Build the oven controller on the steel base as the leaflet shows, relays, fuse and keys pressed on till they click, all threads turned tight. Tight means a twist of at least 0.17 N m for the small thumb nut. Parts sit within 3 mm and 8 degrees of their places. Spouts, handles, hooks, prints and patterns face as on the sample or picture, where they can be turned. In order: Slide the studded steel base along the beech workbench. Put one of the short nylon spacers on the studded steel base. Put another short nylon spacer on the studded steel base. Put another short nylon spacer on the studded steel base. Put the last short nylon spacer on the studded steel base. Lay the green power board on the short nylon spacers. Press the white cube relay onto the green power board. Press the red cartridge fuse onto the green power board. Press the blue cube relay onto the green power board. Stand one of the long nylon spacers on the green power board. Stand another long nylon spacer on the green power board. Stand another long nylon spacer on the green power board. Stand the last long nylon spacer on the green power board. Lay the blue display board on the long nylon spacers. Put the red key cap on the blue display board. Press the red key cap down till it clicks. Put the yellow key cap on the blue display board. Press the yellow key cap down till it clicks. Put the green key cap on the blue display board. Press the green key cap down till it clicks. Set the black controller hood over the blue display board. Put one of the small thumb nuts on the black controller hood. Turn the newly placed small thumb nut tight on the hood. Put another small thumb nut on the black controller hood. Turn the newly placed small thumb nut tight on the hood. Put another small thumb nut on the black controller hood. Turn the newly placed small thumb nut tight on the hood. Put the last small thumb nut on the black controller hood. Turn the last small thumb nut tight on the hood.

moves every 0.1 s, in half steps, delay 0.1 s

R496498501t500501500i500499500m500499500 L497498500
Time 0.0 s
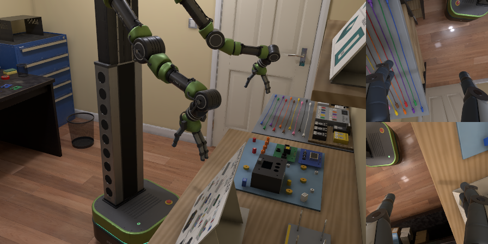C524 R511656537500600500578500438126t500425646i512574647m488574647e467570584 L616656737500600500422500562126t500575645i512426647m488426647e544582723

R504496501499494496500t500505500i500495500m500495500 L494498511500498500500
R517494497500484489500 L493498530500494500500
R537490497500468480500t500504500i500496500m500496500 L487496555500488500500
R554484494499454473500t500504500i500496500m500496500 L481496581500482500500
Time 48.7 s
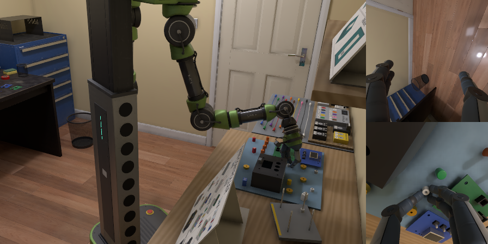C524 R622684566508599509459495591008t500485646i512512647m488507646e525640583 L394712778518574565475567430126t500575645i512426647m488426647e428644679

hold
Ri500495498m500498499
hold
hold
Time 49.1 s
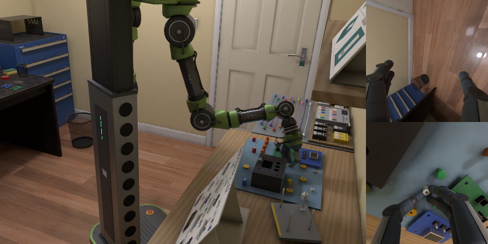C524 R622684566508599509459495591004t500487645i512511646m488505645e525640583 L394712778518574565475567430126t500575645i512426647m488426647e428644679

R497486500
R497468497
R498442489
R496424477502502499500t500503499m500501500
R494420457500504500500t500501500i500495499m500502501
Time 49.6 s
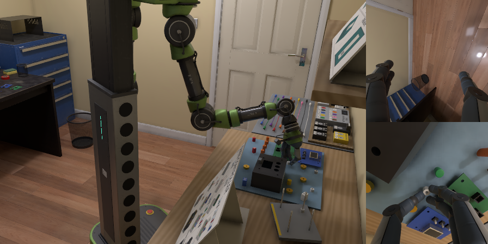C524 R622678566508599509459495591003t500488645i512512647m488505645e526640583 L394712778518574565475567430126t500575645i512426647m488426647e428644679

R491428436500508500500
R490446410500510500500
R487462389500514500500t500502499
R485476374501514502500
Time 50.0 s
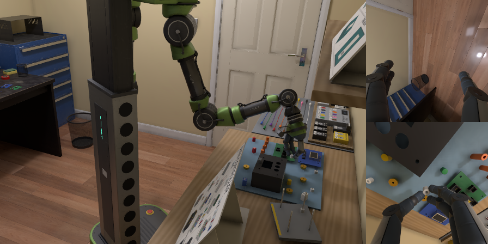C524 R620667554508599509464495593005t500487646i512511647m488506646e529639579 L394712778518574565475567430126t500575645i512426647m488426647e428644679

R485480367500516500500
R485484364500516500500
R483484363500516500500
R483486363500516500500
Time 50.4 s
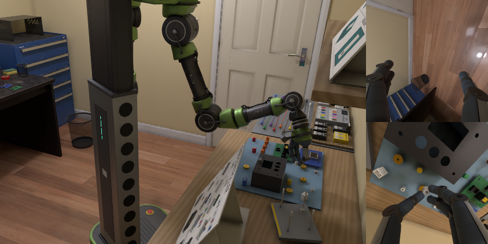C524 R618663531509599509473494596005t500487645i512511647m488506646e533636571 L394712778518574565475567431126t500575645i512426647m488426647e428644679

R483486363497516500500
R483486366497516500500
R483484366497516500500
R485484364500516500500
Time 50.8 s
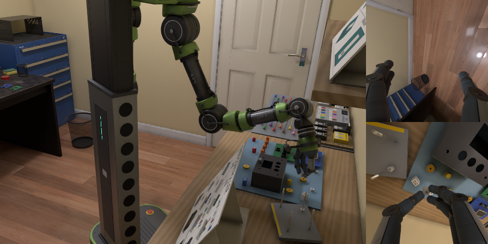C524 R616661508509599508482494598005t500487645i512511647m488506646e538632561 L394712778518574565475567431126t500575645i512426647m488426647e428644679

R483484363500516500500
R483484363499516498500
R483484366499516498500
R484488373497516500500t500504499i500495498m500499500
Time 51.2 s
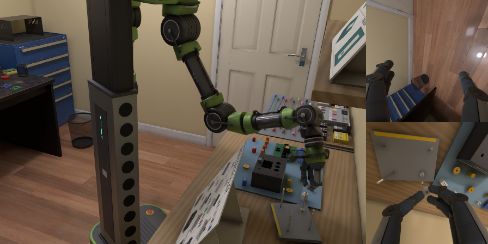C524 R613659484510599507491494599005t500487645i512511647m488506646e542625548 L394712778518574565475567431126t500575645i512426647m488426647e428644679

R485492386498514501500i500494498
R488506420498510501500t500505498m500498499
R493516456499506498500i500493497
R495518486
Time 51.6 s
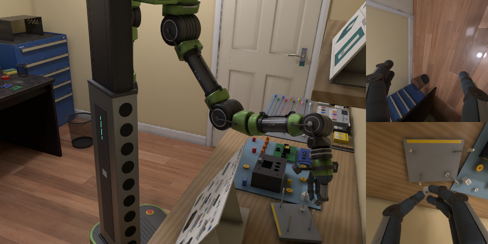C524 R611659465510599506499494600004t500487645i512511647m488505645e545618539 L394711778518574565475567431126t500575645i512426647m488426647e428644679

Rt500502499i500494498m500501500
Rt500502500m500501501
R498498501
Ri500495498
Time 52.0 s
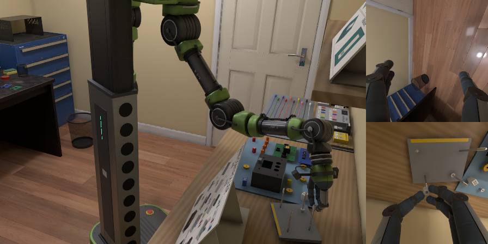C524 R611661464511599506500494600004t500487645i512511647m488505645e545618539 L394712778518574565475567431126t500575645i512426647m488426647e428644679

Rt500503499
R497502503
R497508505
R497518505
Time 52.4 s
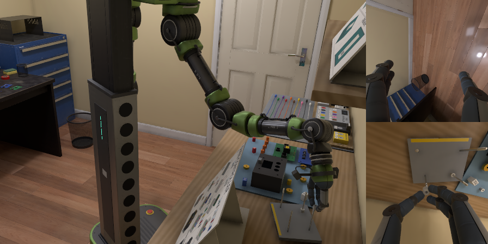C524 R611661464511599506500494600005t500487646i512511647m488506646e545618539 L394712778518574565475567431126t500575645i512426647m488426647e428644679

R497526503
R496546501
R497566500
R497580500
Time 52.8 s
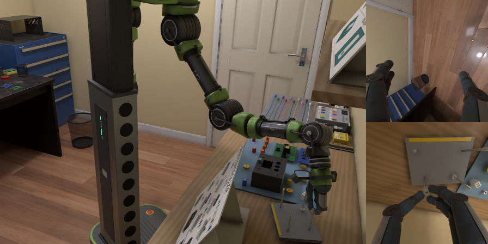C524 R611667465511599506500494600004t500487646i512511647m488506646e544619540 L394712778518574565475567431126t500575645i512426647m488426647e428644679

R498580501
R498564501
R498544501t500502499i500496499
R498520501t500501500i500499500
